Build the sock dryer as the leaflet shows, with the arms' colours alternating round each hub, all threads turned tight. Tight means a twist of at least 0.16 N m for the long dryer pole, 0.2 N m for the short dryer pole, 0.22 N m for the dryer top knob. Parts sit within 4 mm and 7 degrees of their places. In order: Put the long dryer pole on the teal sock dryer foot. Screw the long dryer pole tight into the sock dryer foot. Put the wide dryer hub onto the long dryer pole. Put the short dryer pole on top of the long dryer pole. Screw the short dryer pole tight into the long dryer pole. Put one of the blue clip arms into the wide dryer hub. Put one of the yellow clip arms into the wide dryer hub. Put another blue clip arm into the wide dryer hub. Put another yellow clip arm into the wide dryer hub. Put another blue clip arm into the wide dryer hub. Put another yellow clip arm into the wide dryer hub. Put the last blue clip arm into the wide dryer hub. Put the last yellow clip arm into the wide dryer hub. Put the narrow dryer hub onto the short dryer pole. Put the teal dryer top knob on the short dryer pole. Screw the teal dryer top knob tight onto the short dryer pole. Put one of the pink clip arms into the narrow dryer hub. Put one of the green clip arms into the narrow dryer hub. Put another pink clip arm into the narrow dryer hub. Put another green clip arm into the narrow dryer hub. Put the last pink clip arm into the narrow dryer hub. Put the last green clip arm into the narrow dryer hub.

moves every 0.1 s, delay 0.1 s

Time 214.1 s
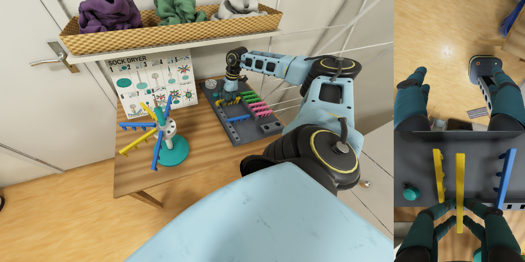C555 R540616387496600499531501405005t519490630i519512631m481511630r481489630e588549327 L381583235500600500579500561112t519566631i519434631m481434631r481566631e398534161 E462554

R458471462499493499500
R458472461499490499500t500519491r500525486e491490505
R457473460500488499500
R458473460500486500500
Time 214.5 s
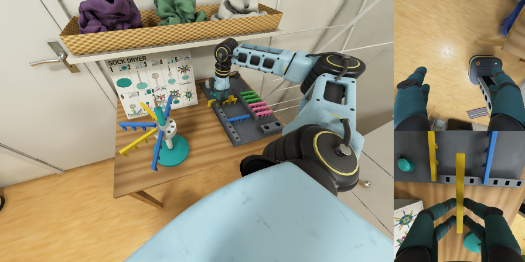C555 R526605375497600499538500407006t519490630i519512631m481511630r481489630e587547327 L381583235500600500579500561112t519566631i519434631m481434631r481566631e398534161 E462554

R457473460499485500500
R457474460499484500500t500518491i500472484m500475486r500524487
R457475460499485499500
R457476460499487499500m500476486
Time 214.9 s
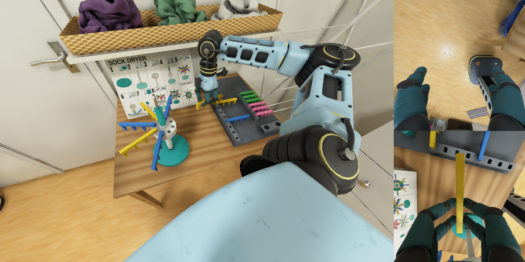C555 R509595359499600499555500417006t519490630i519512631m481511630r481489630e580541332 L381582235500600500579500561112t519566631i519434631m481434631r481566631e398534161 E462554

R457476460499490500500e467480512
R458478461499492500500e465481511
R463482465499495500500e466483509
R469488471499497500500e470488507
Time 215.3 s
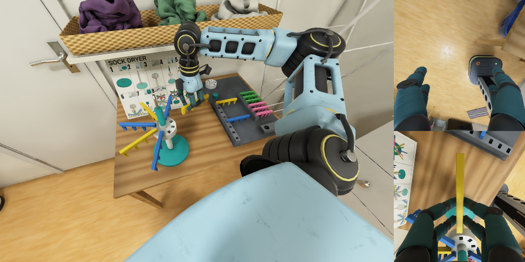C555 R495587347500600499564499424006t519490630i519512631m481511630r481489630e571536335 L381583235500600500579500561112t519566631i519434631m481434631r481566631e398534161 E462554

R479497480499498500500
R488504488
R495505494
R499503498
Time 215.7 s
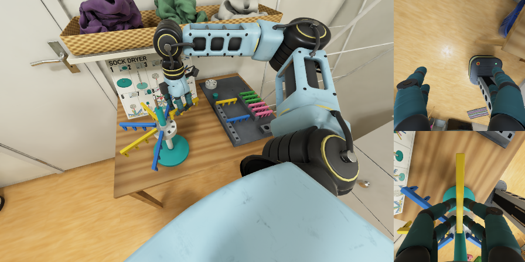C555 R486586339501600498567498426006t519490630i519512631m481511630r481489630e562534337 L381583235500600500579500561112t519566631i519434631m481434631r481566631e399534161 E462554

hold
hold
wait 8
R502500500
hold
